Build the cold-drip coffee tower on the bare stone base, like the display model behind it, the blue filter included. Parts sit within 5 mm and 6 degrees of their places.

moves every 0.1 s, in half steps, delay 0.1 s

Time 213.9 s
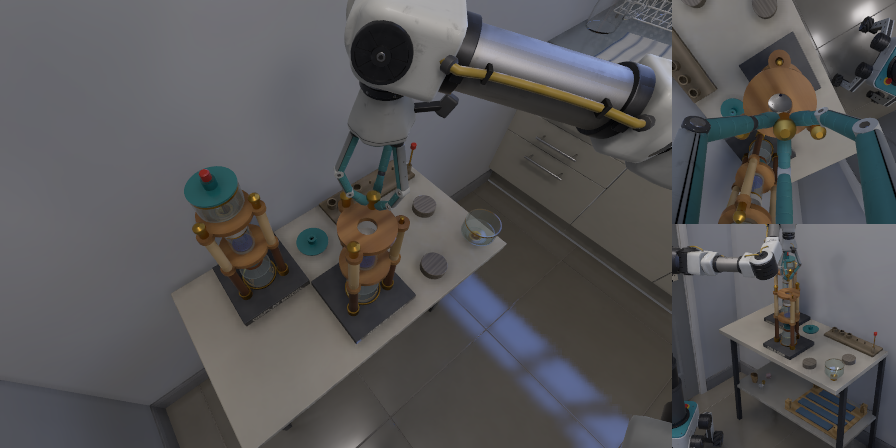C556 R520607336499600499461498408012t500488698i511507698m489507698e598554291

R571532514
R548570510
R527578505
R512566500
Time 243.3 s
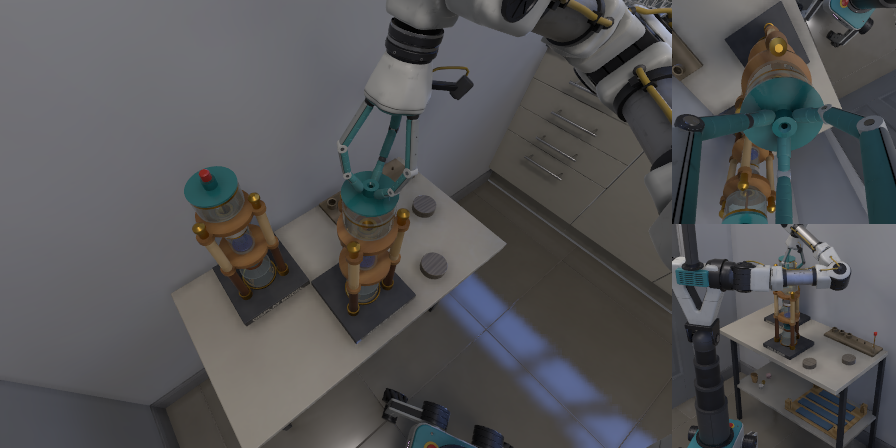C556 R514604336483598486462481409021t500483698i515508698m486508698e607571369

hold
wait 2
R499500496502500498500
R499504496503500495500
R499508494
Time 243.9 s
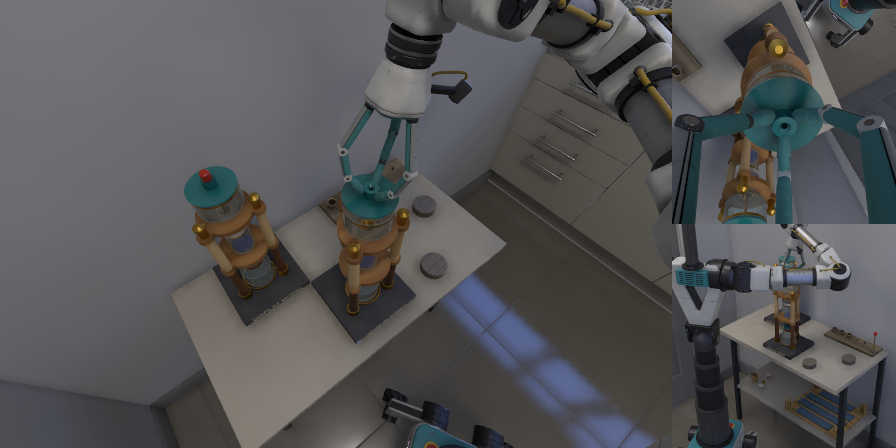C556 R514605336483598486462481409021t500483698i515508698m486508698e606571369

R497510494505500493500
R499510494i485491494m511493496
R499510494
R499510496
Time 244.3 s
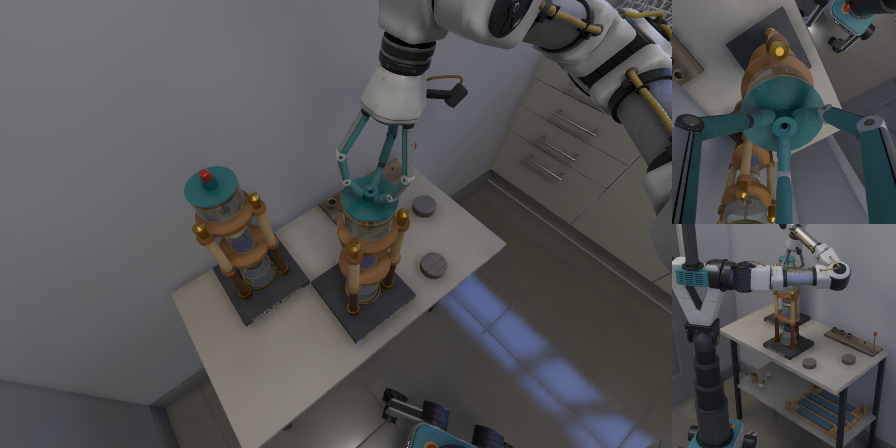C556 R514607336486598488462484409021t500483698i515508698m486508698e604572369

R501510496
R502510498
R501508496
R502506498
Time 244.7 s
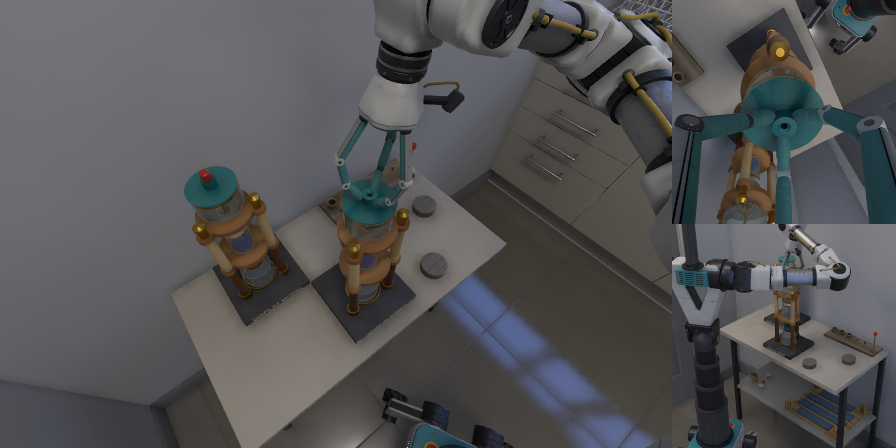C556 R514609336487598488462484409021t500483698i515508698m485508698e604572369

hold
hold
hold
R501498496t500506498i492494497m507496498
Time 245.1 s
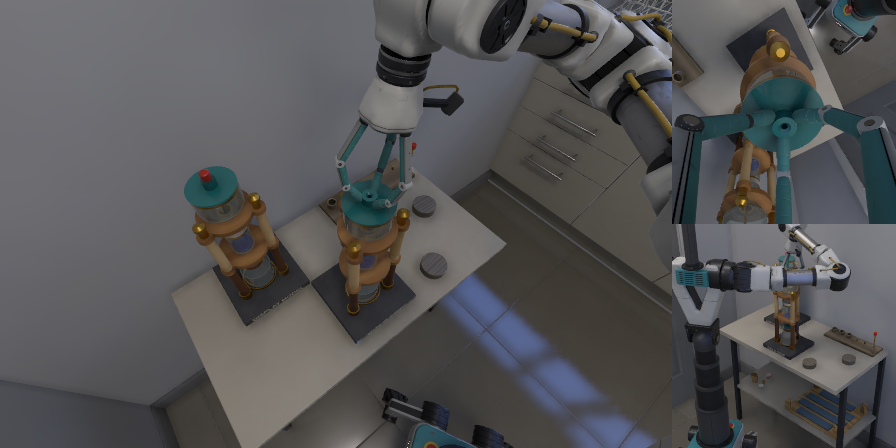C556 R514609336486598489462484409024t500482698i516509699m484508699e604572369

Rt500501500i499499500m501499500
Rt500499500i501500500m499500500
Rt500498500i501501500m499501500
R501496496t500498500i502501500m499501500
Rt500498500i502501500m498501500
Rt500493500i506503500m494503500
R500496498t500493501i506503500m494504500
Ri505503501
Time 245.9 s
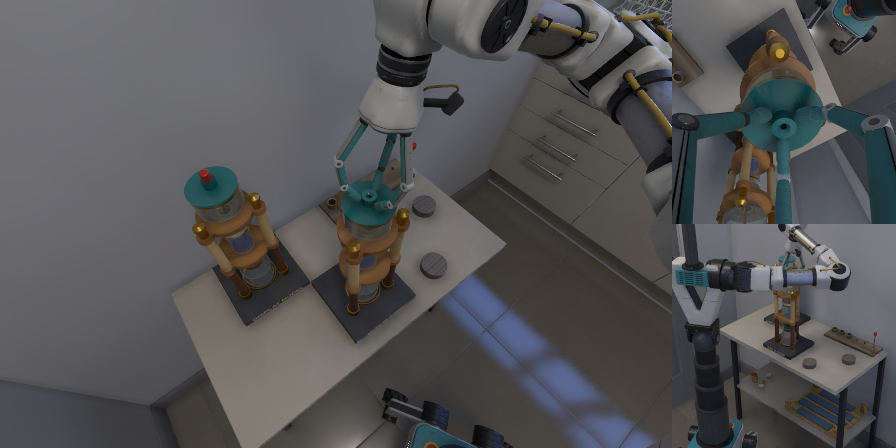C556 R514609336487598489462484409036t500476698i521512699m479511699e604572369

Rt500497502m498502501
Rt500497501
Rt500497501
Rt500496501
Re516484499
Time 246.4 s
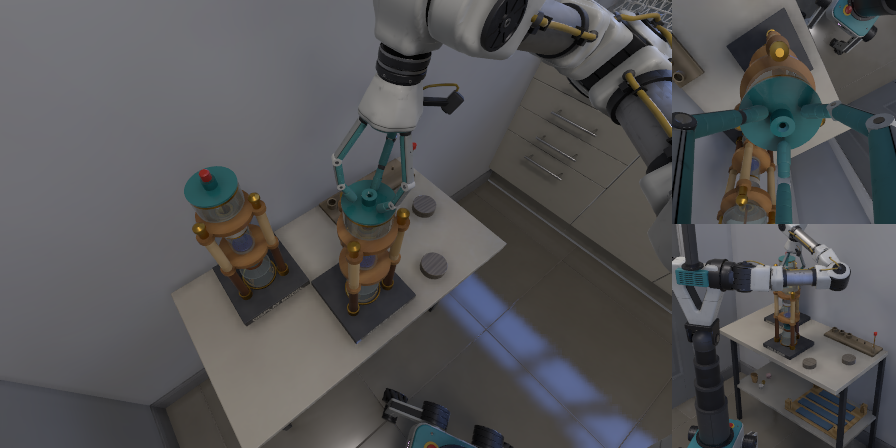C556 R514609336487598489462484409041t500474699i524513700m476513700e604572369

Re518478499
Re522470498
Rt500496501
R501500496
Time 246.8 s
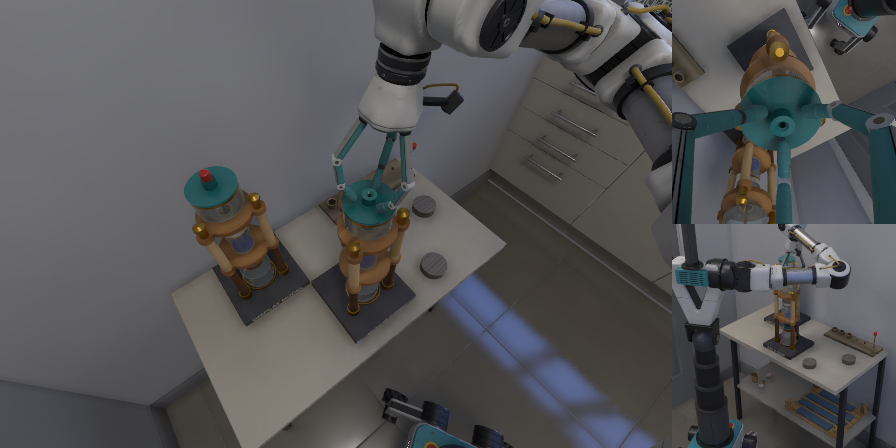C556 R514609336487598489462484409041t500473700i524513700m476513700e605569369

Rt500496500
hold
hold
hold
Rt500497501
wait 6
Rt500498501
hold
hold
hold
hold
Rt500497501
hold
hold
R502488498
R502472498
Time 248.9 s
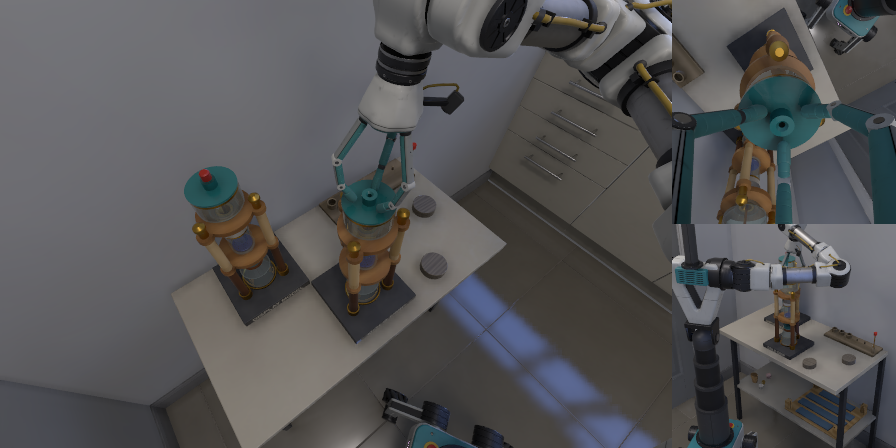C556 R514609336487598489462484409042t500473700i524513700m476513700e606568369

R502450500500500500500
R505438505t500504500i497499500m503498500
R512450522502500498500t500504499i497498499m503498499
R521478541t500509497i491495497m509495497
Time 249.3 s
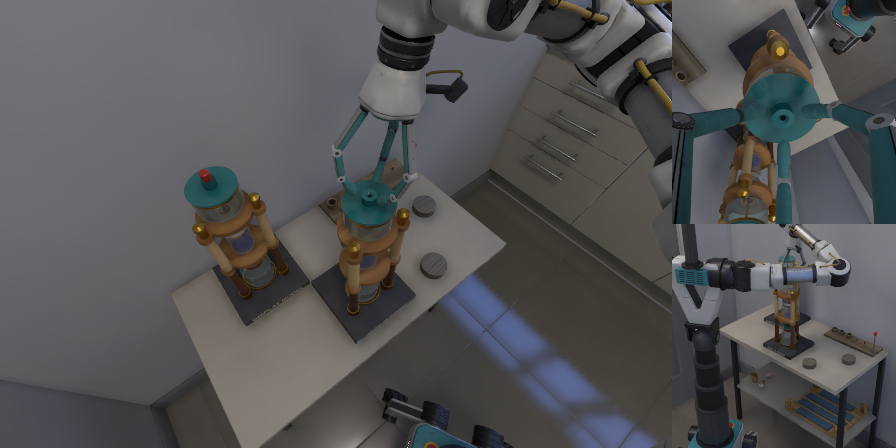C556 R514602337487598489462484409040t500472700i522513700m478513700e604567369

R533512569503500495500t500503499i499499500m502499500
R540540590t500506499i494497499m506497499
R547558605503500495500t500499501i502501502m498502502
R550566611506500497500t500502500i496498500m503498500
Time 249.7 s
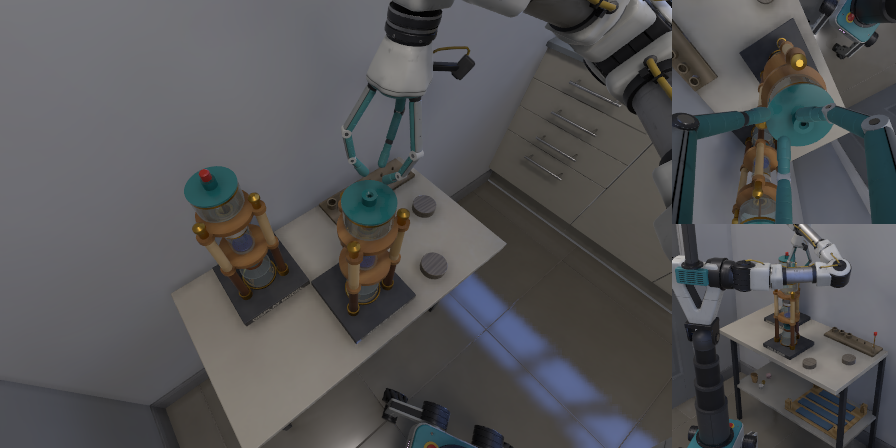C556 R519604348489599489461486409027t500479699i517510698m484509698e612567368

R553570615506500497500t500498501i503502501m497502501
R553570615506500497500
R551570615505500495500
R551570615505500495500
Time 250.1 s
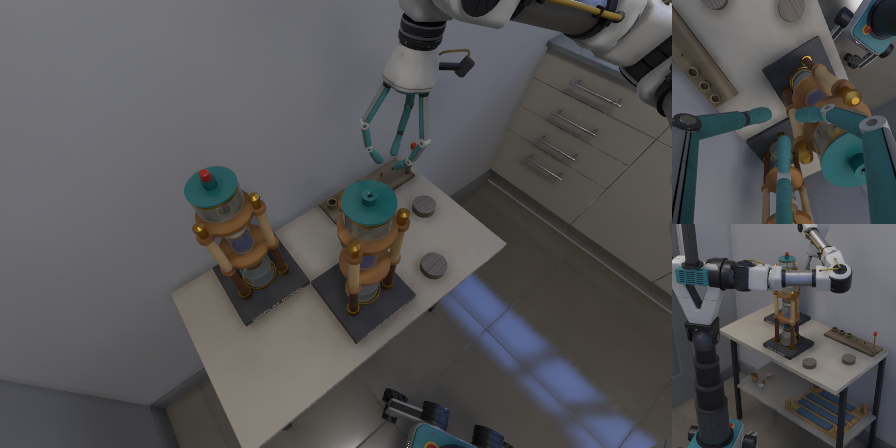C556 R527615366491599491461488409031t500478700i519511699m482511699e623567365

R549572613505500495500
R549574613506500497500
R549574613506500497500
R547576614506500497500
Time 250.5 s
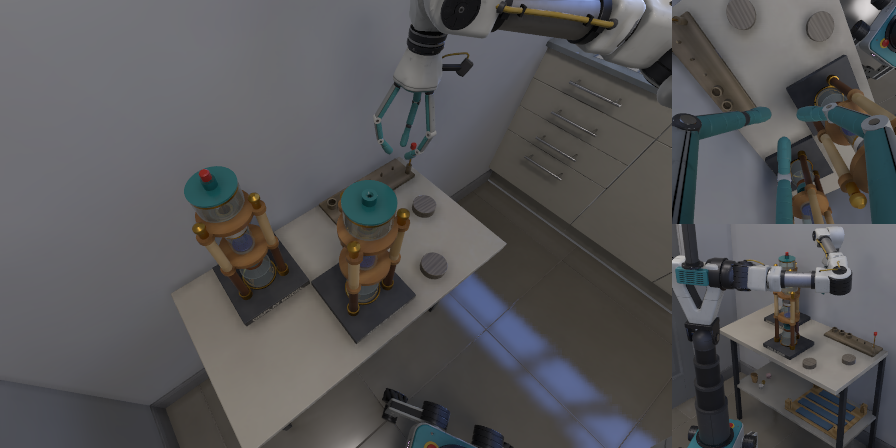C556 R535627384493599493461491408032t500478700i519511699m481511699e628566363

R545576614506500497500
R545578614505500495500
R544578612507500495500
R544580612
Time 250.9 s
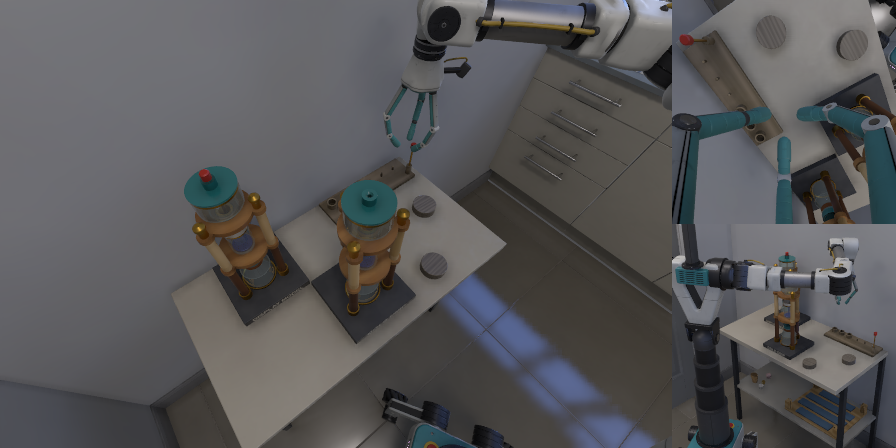C556 R542639403495600494461493408032t500478700i519511699m481511699e627567364

R542580610508500497500
R542580610
R542580610505500495500
R540580611505500495500
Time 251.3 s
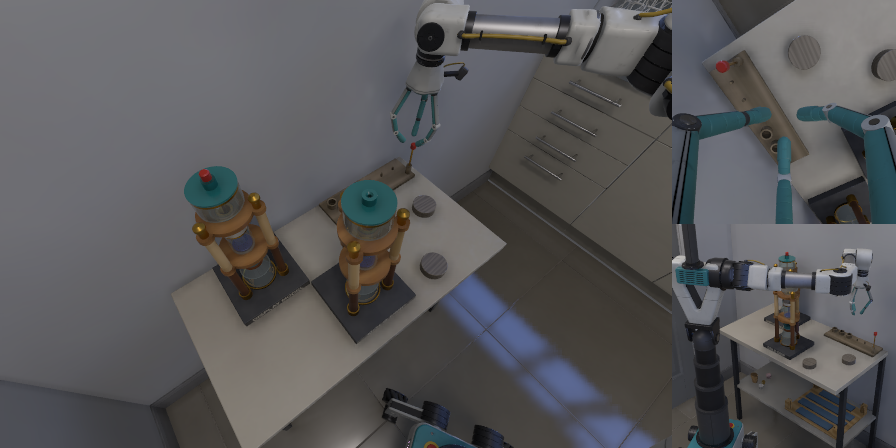C556 R549652421497600497461496408032t500478700i519511699m481511699e622571365

R539578603e433536514
R534574591506500497500
R525560563506500497500
R515548538
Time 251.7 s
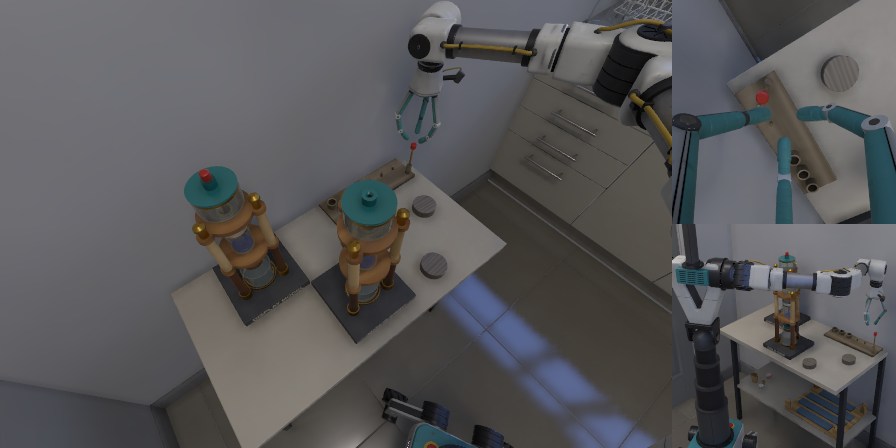C556 R555665437499600498461498408032t500478700i519511699m481511699e612576367

R509530515
hold
hold
hold
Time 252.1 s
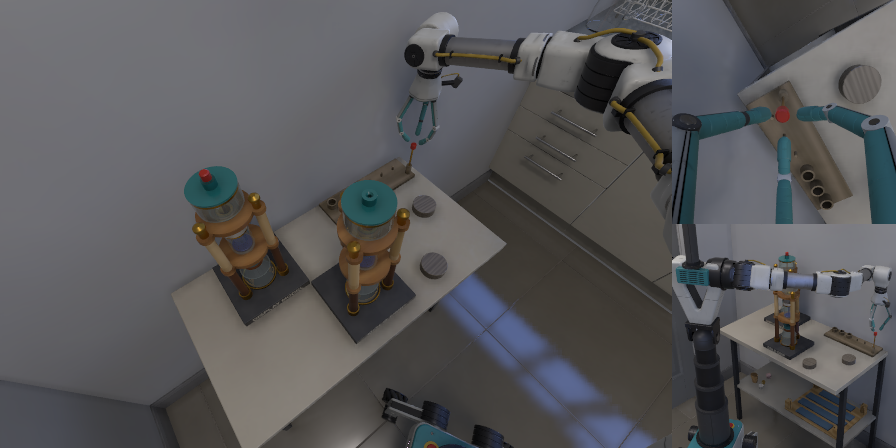C556 R556671441500600499461499408032t500478700i519511699m481511699e610578368

hold
hold
R499504496
R499512496502502500500
R497528496
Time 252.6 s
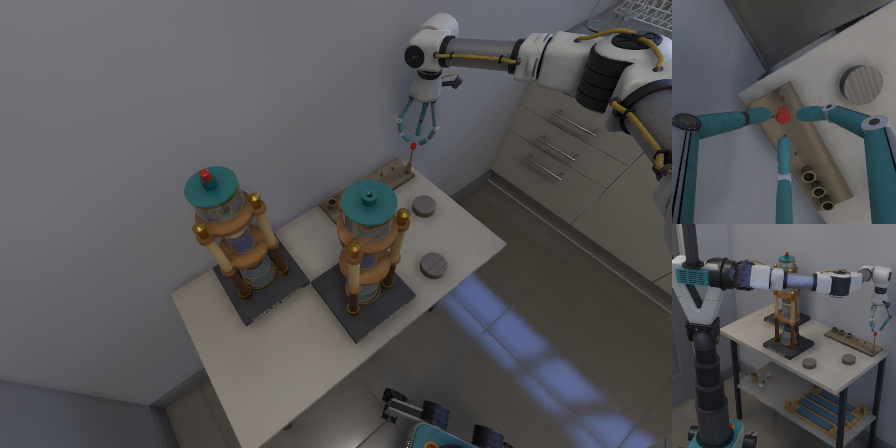C556 R556671441500600500461500408032t500478700i519511699m481511699e610578368

R498538498t500503500i498499500m502499500
R500540498t500509500i493496500m507496500
R501532496t500502499i498498499m502498499
R501518496t500506498i492495498m508495498
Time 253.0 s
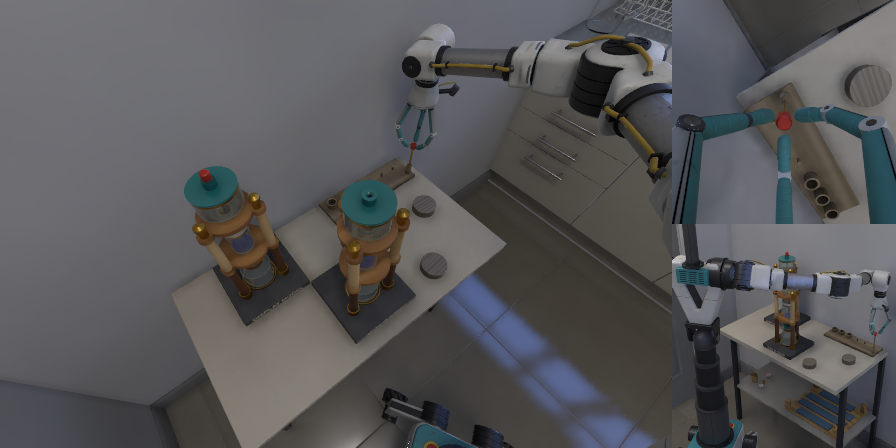C556 R555678441500600500460500408020t500484699i515509699m486508699e608580368

Rt500504500i498499500m502498500
Rt500503501i498499501m502499501
Rt500498500
Rt500501498i494496497m506497497
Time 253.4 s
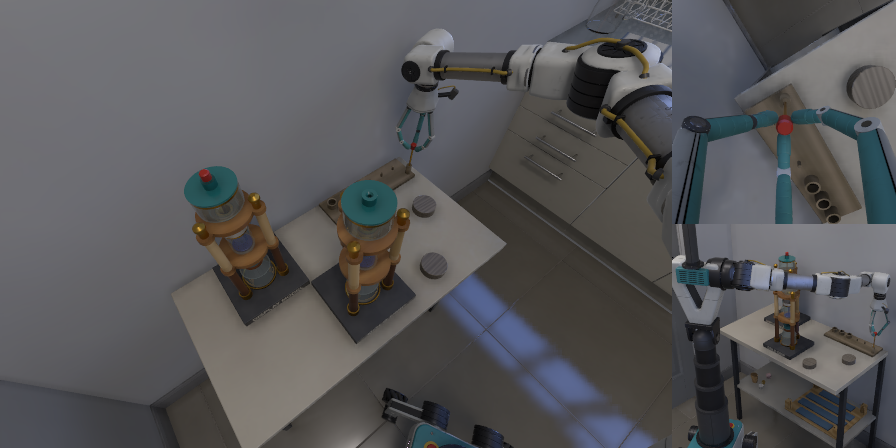C556 R556679441500600500460500408017t500485699i513508699m487507700e608581368

Rt500507497i489494496m511494496
Rt500509497i488493495m512493495
Ri489495496m510494496
hold
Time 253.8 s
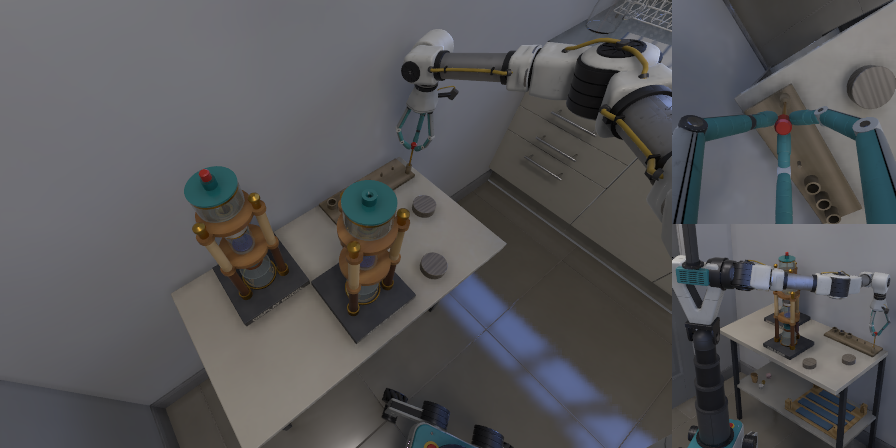C556 R556679441500600500460500408013t500486698i511506698m489506698e608581368

hold
Ri490494496m510494496
hold
hold
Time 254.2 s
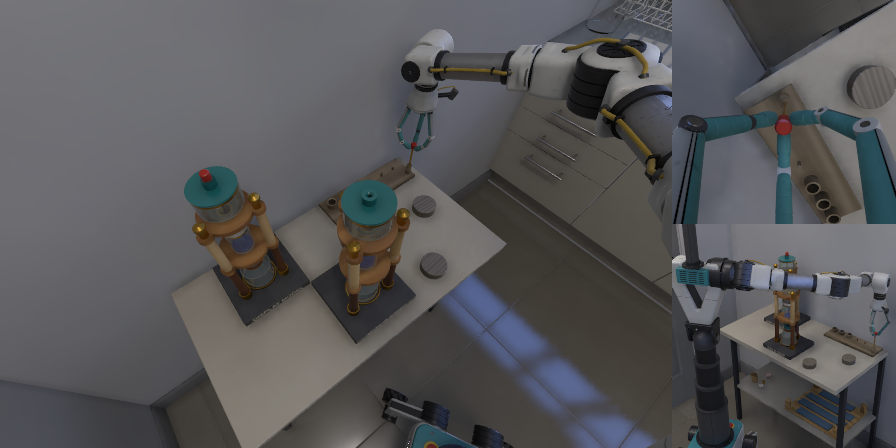C556 R556679441500600500460500408013t500486698i511506698m489506698e608581368

hold
R501496494
Re486492502
hold
Re479478506
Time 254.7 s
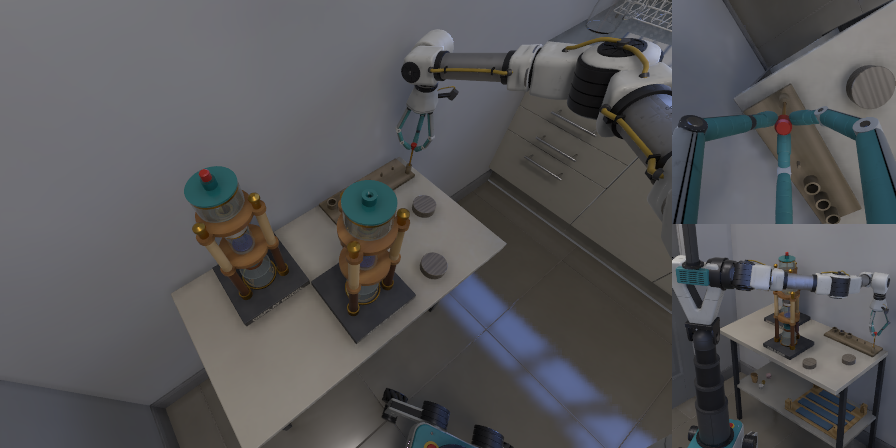C556 R556679441500600500460500408013t500486698i511506698m489506698e608579368

hold
Re478476504
hold
Re476480504
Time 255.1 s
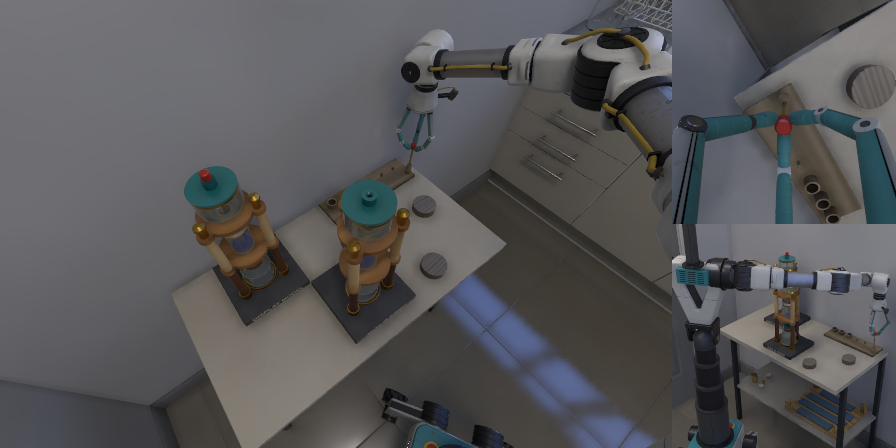C556 R556679441500600500460500408013t500486698i511506698m489506698e607576368

Re472478505
Re470478505
Re472474503
Re467476506
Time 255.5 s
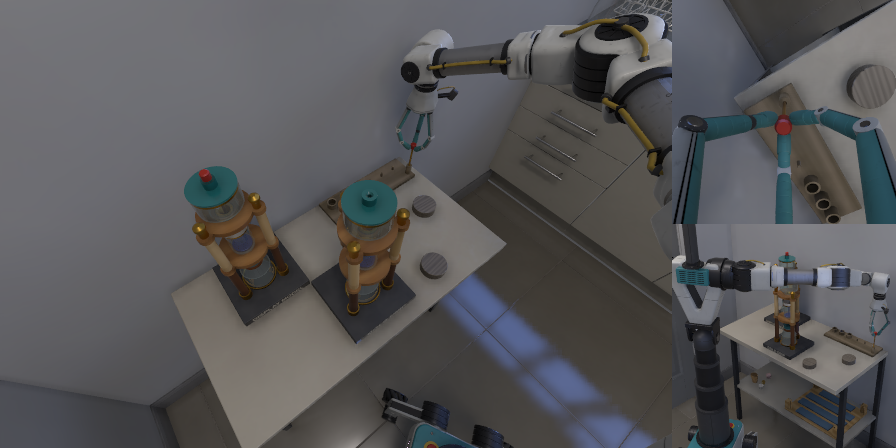C556 R555679441500600500460500408013t500486698i511506698m489506698e605572369

Re466472504
Re464474504
hold
Ri489495496
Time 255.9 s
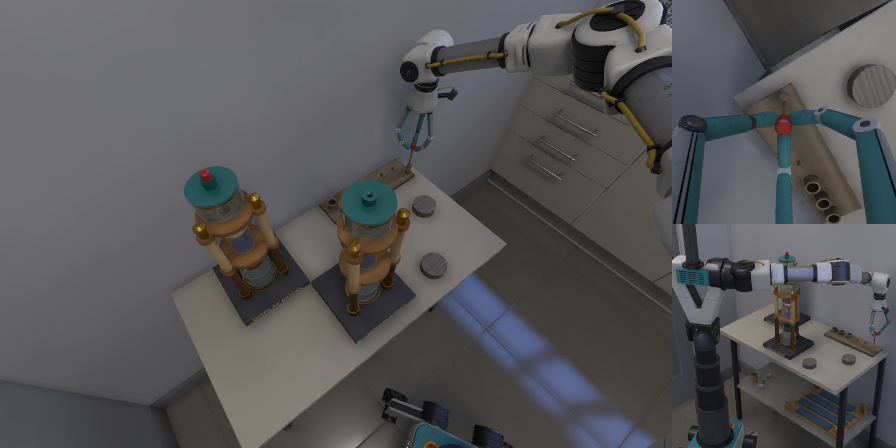C556 R555679441500600500460500408013t500486698i511506698m489506698e602567369

hold
hold
hold
R503480493
R503464493
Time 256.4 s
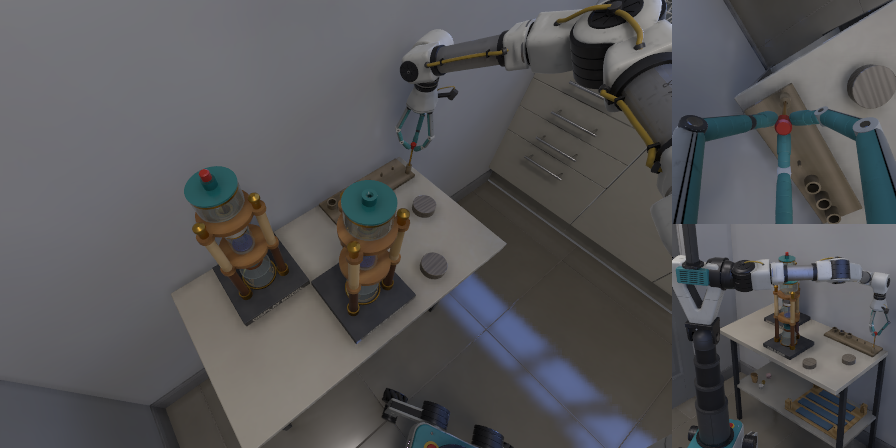C556 R555679441500600500460500408013t500486698i511506698m489506698e602567369

R501438494
R501418492e534500498
R493406475
R486400454
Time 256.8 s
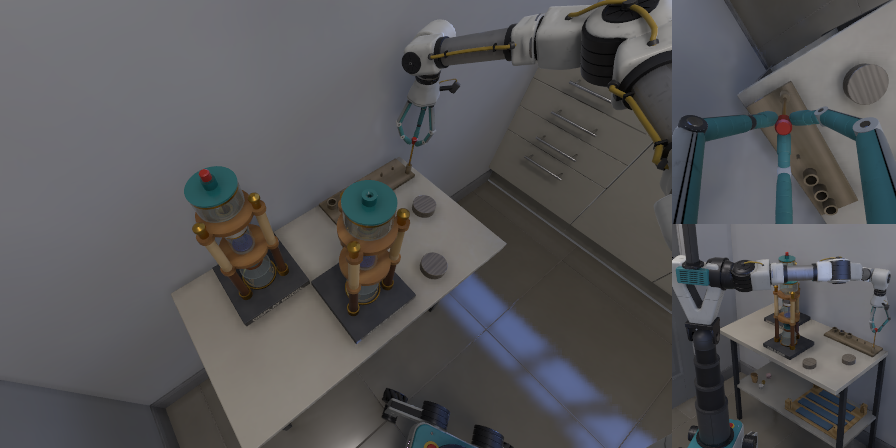C556 R555670441500600500460500408013t500486698i511506698m489506698e608566368

R477396429500500500500
R468390410
R461388397
R459386394
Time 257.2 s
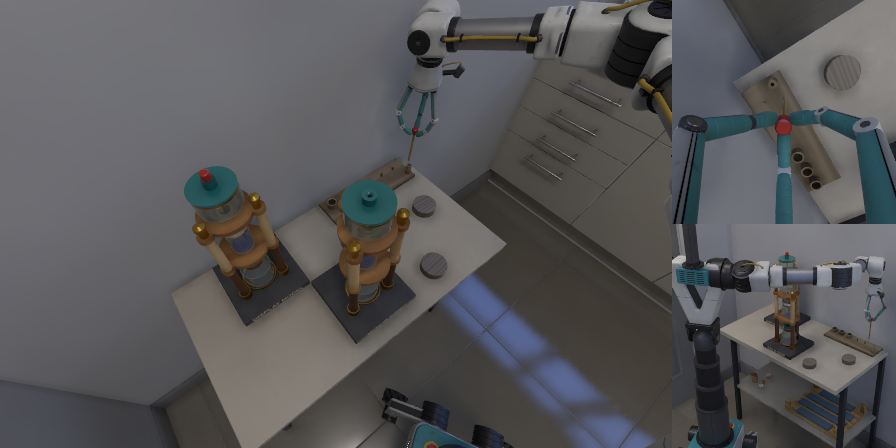C556 R551655431500600501460501408013t500486698i511506698m489506698e619567366

R458386392
R458386392
R458386392
R458388392
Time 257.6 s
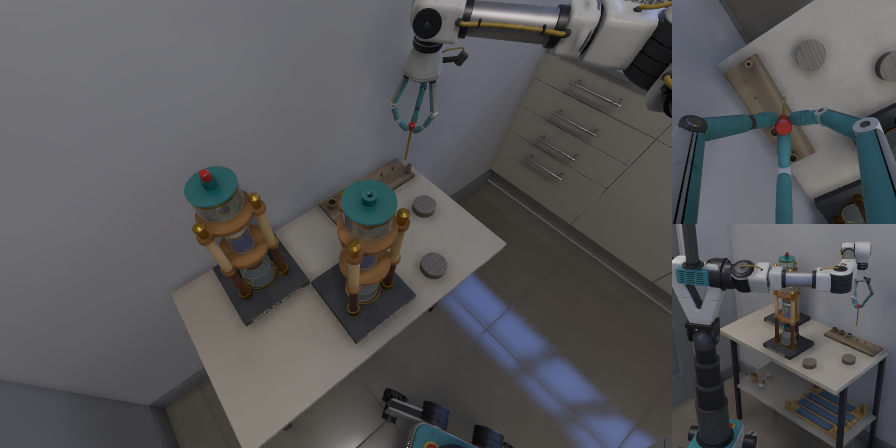C556 R544637415500600501460501408013t500486698i511506698m489506698e623567365

R458388392
R458390390
R458390390
R456390390500500500500
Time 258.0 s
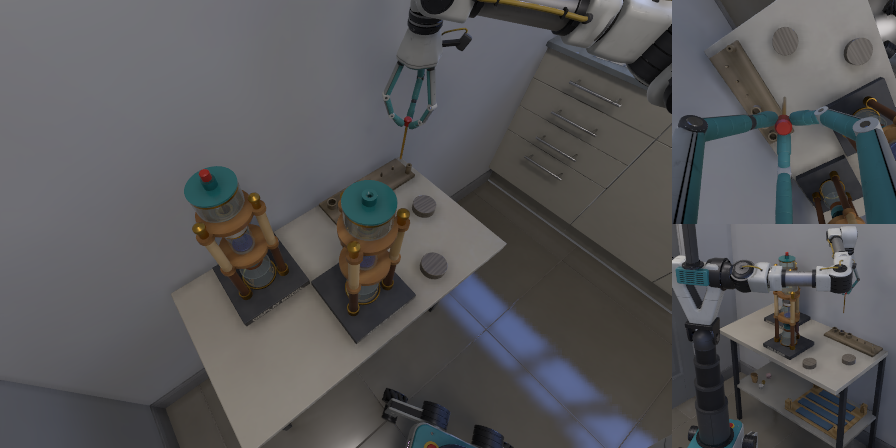C556 R537620398500600501460501408013t500486698i511506698m489506698e622565365

R456392388e466454504
R456392388
R457394386
R457394386
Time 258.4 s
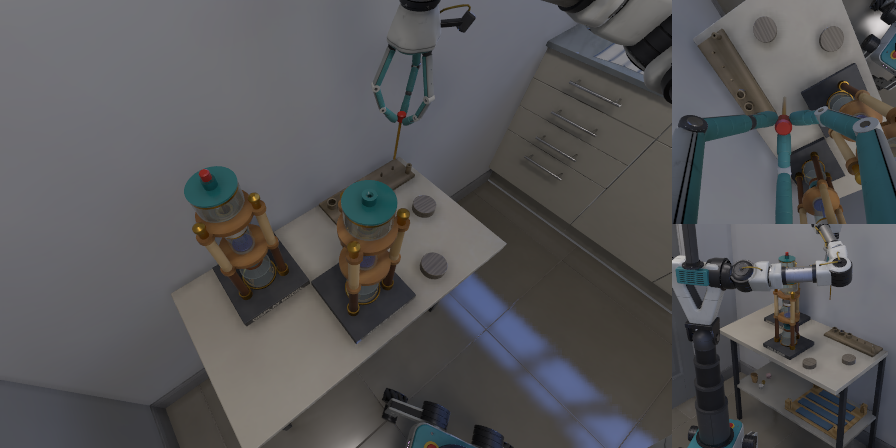C556 R530604381500600502460501408013t500486698i511506698m489506698e616557366

R457396386
R455396386
R455396384
R455396384e439420486
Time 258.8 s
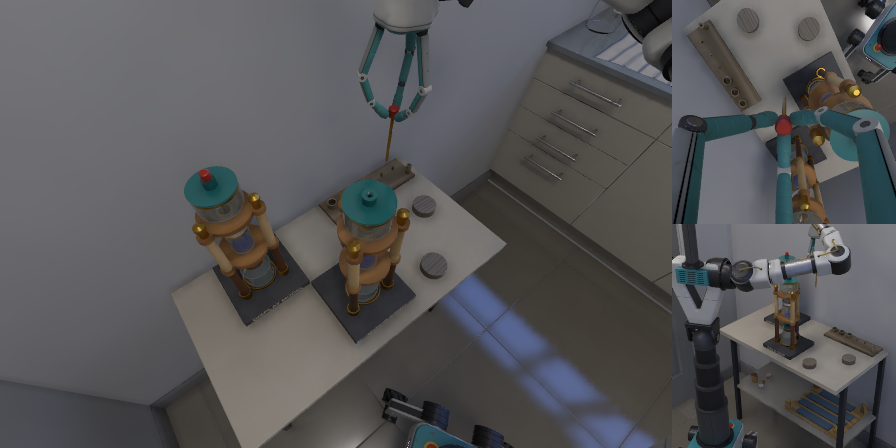C556 R523588364500600502460501408013t500486698i511506698m489506698e607546366

R458400388
R461408397500498500500
R469434416
R479464437
